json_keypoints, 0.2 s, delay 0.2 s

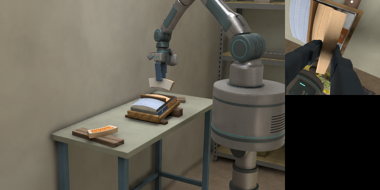R 563 47 189, -20 16 -97, 32 -92 -22, 23. Camera -1168 1606 704, 75 -61 -25, -63 -77 1
{"arm": {"points": [586.2, 27.3, 305.5, 555.7, 66.5, 194.2, 569.5, 27.0, 184.8]}}

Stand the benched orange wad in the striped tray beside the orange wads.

{"arm": {"points": [590.0, 29.3, 266.1, 561.7, 57.7, 152.6, 568.1, 39.3, 148.1]}}
